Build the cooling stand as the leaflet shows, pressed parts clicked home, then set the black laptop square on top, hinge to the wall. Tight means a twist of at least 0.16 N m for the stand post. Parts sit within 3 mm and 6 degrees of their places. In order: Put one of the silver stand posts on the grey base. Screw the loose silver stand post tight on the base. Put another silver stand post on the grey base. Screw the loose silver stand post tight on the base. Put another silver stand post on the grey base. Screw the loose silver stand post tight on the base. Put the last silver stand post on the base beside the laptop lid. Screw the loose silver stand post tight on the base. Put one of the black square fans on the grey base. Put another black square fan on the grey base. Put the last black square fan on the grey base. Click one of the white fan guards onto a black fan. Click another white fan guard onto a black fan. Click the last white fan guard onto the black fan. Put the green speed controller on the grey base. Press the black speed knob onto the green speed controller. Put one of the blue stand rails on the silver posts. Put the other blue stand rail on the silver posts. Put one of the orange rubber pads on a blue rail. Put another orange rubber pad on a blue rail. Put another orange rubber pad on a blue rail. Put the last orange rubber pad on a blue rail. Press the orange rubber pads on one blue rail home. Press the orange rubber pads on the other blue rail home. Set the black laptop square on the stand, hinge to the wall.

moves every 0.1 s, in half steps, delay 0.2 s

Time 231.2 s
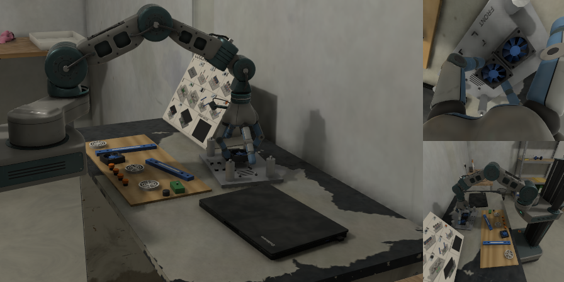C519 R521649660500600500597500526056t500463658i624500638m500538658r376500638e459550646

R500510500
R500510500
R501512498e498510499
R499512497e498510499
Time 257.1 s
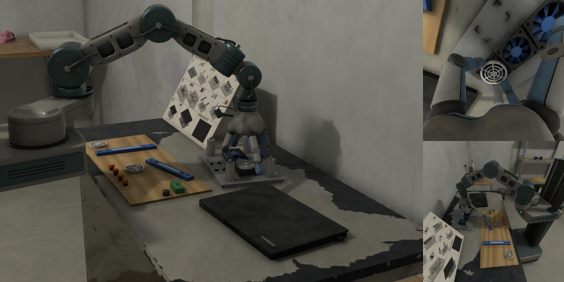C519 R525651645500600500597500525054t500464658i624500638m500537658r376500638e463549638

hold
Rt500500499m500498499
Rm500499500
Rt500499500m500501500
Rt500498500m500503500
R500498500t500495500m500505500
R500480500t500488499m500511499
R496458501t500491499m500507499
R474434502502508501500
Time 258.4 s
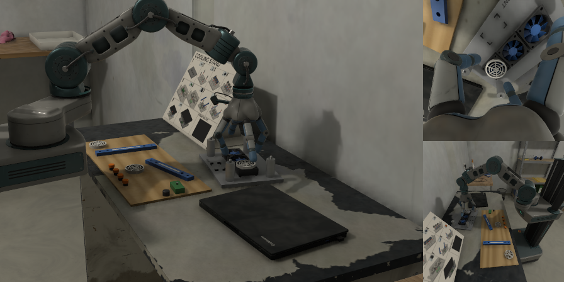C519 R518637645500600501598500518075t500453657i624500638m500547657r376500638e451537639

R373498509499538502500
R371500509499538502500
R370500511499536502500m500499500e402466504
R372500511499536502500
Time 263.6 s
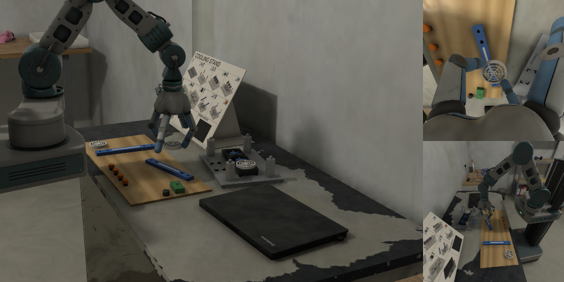C519 R477639655499600500598501480052t500465658i624500638m500536658r376500638e424526644

R632502515501462498500
R628502514503462499500
R622502514503464499500
R601510512501470498500
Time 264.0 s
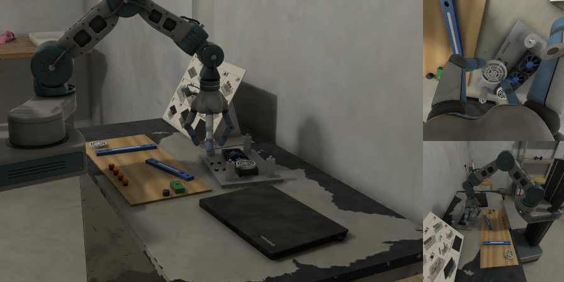C519 R504639659499600500600501508052t500465658i624500638m500536658r376500638e445536646

R577518510501478498500
R542522505501488498500
R516522501
R502514501
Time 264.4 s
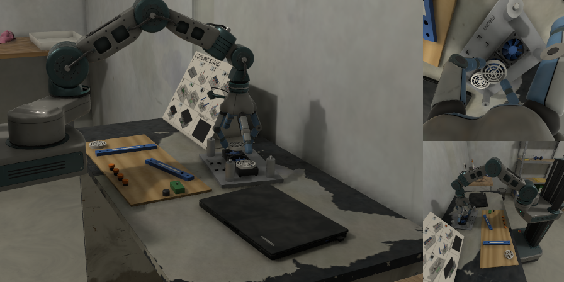C519 R521642661499600500597501525052t500465658i624500638m500536658r376500638e458545646

R497506501501500498500
hold
hold
hold
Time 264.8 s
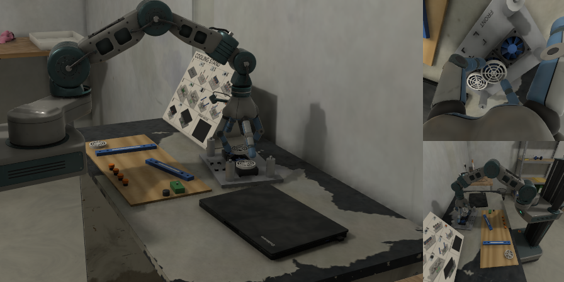C519 R521644661500600500597500526052t500465658i624500638m500536658r376500638e459546646

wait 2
R501502498
R501506498
R499510497
R499512497
R499512496
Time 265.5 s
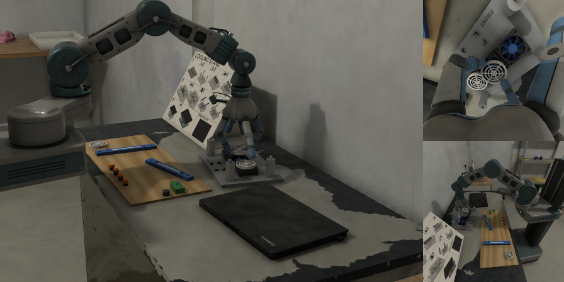C519 R521645660500600500597500525052t500465658i624500638m500536658r376500638e459546646

R501510498
R501510498
R500512500e499512502
R500512500
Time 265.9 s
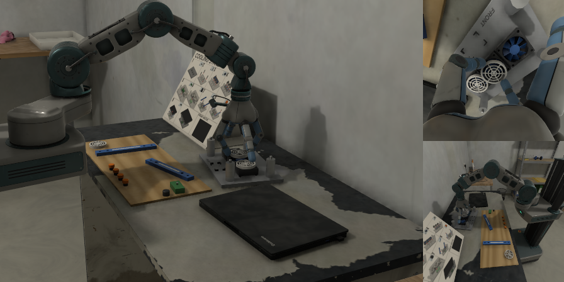C519 R521647660500600500597500525052t500465658i624500638m500536658r376500638e460547646

R500512500
R499512502
R500512500
R500512500
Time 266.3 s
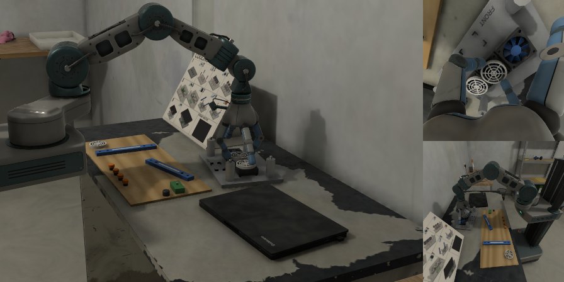C519 R521650660500600500597500525052t500465658i624500638m500536658r376500638e460549646

R500516500t500501499m500497499
R500500500m500496498
Rt500503499m500495498
Rt500504498m500492497
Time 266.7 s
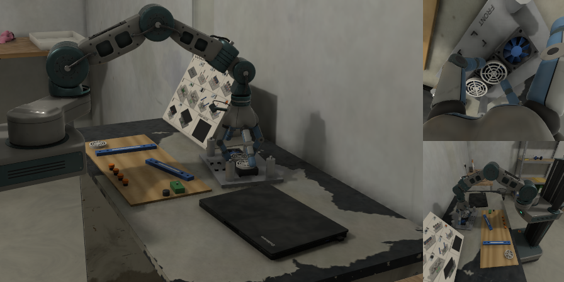C519 R521651660500600500597500525054t500464658i624500638m500537658r376500638e460550646

Rt500506498m500491497
Rt500508498m500489497
hold
Rt500501500m500499500
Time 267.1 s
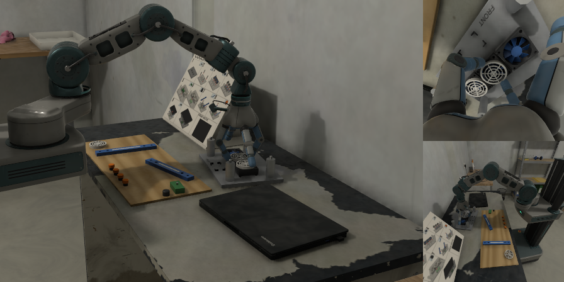C519 R521651660500600500597500525053t500464657i624500638m500536657r376500638e460549646

Rm500499500
Rt500499500m500500499
Rt500497500m500502500
R498498499t500495500m500504500
R498482499t500490500m500509500
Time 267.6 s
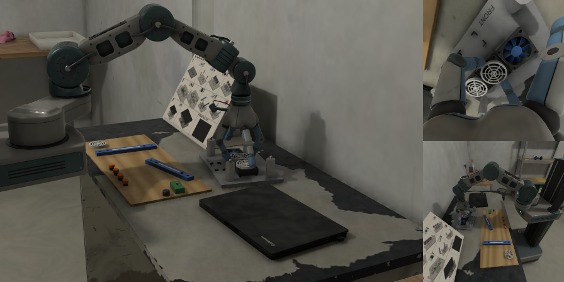C519 R521651660500600500597500525056t500463658i624500638m500538658r376500638e460549646

R497460501t500493500
R478436510m500505500
R449424521
R416440534
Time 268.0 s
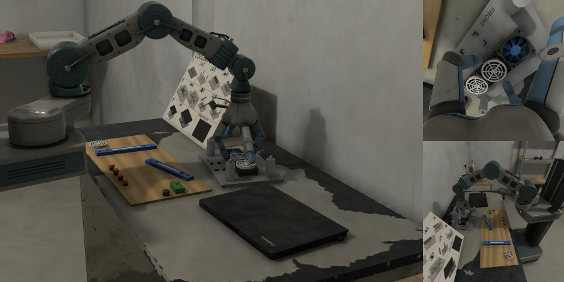C519 R520645660500600500597500525073t500454658i624500638m500546658r376500638e457545646

R392470543500502500500
R380494547
R377498549499502502500
R377500549499502502500e410470519
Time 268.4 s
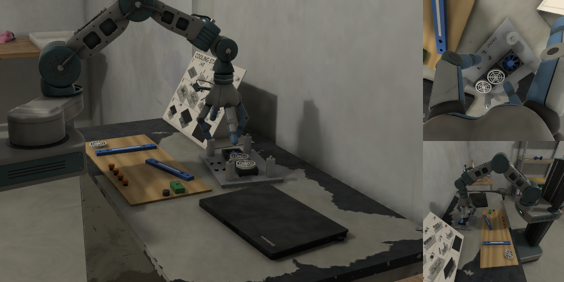C519 R502635668501600501597499525073t500454658i624500638m500546658r376500638e439533650

R377500548499502502500e410476517
R377500549e413480516
R378500547499502502500
R378500547
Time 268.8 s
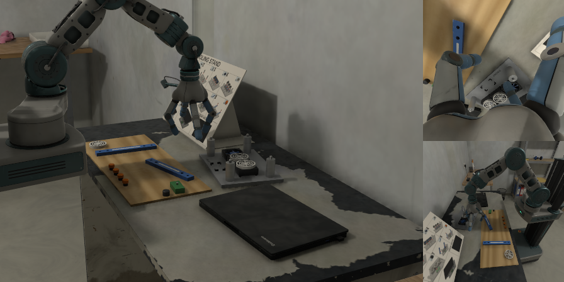C519 R476635678501600500597499523073t500454658i624500638m500546658r376500638e420527653

R379500549
R379500549500502500500
R377500549
R377500549
